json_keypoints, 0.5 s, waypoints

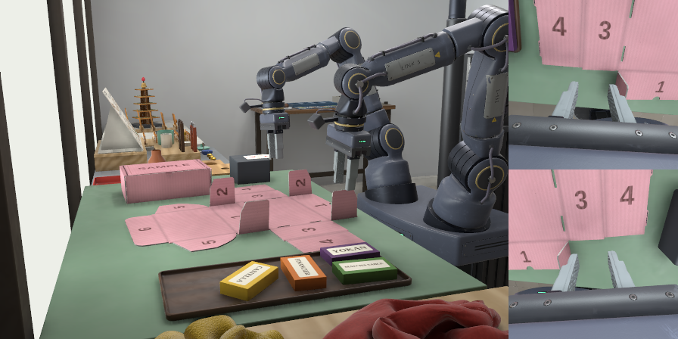R 435 -194 115, 0 11 -99, 1 -99 -12, 40. L 430 190 116, 0 -11 -99, 1 -99 11, 41. Base. Camera 985 1124 377, -33 -92 -21, -94 35 -2
{"right": {"points": [435.6, -207.7, 234.1, 434.6, -164.2, 118.4, 435.4, -223.6, 111.5]}, "left": {"points": [429.2, 203.3, 235.5, 429.9, 159.6, 119.7, 429.4, 219.7, 112.8]}, "base": [0.0, 0.0, 0.000]}

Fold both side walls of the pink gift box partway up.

{"right": {"points": [502.3, -283.7, 186.5, 501.5, -241.3, 70.3, 502.5, -300.7, 64.0]}, "left": {"points": [495.4, 279.1, 187.0, 496.0, 236.5, 70.8, 495.6, 296.7, 64.5]}, "base": [-0.2, -0.3, 0.000]}
